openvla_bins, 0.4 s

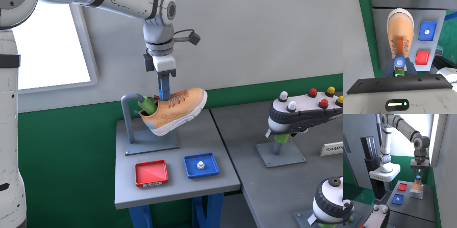R -21 -65 719, 5 77 63, 25 60 -76, 31. Camera 592, -5 -77 -63

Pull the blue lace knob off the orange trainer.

128 121 122 128 128 128 47
